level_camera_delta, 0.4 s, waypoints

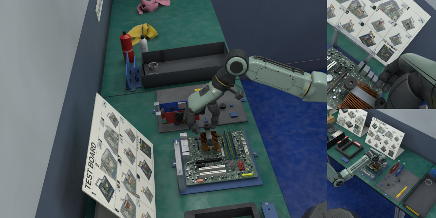R 25 910 1064, 0 100 0, -100 0 -5, 38, tips 13 24 149, 31 80 150, 8 81 150, -13 48 80. Base. Camera 991, -8 61 79, 99 12 0

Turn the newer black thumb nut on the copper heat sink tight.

R470501509500500500493t510508500i500501500m500500500r500500500 B500500501
